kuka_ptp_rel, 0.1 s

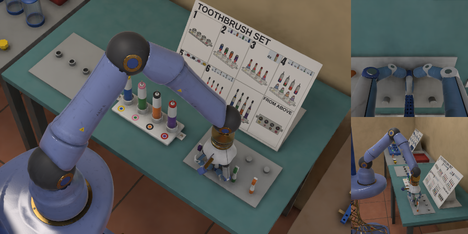R joints 11 38 -34 109 31 42 -122, 410 -266 863, -1 0 -100, 50 86 0, 17, tips 0 -16 132, 15 9 133, -14 8 133. Torso joints 531. Base. Camera -285 -560 2186, 48 31 -82, 58 -81 4

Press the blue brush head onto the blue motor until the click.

GRIP(9.4)
SET_thumb({thumb_x 0.0, thumb_y 1.0, thumb_z 0.0})
SET_index({index_x -1.2, index_y -1.1, index_z 0.0})
SET_middle({middle_x 1.8, middle_y -0.9, middle_z 0.0})
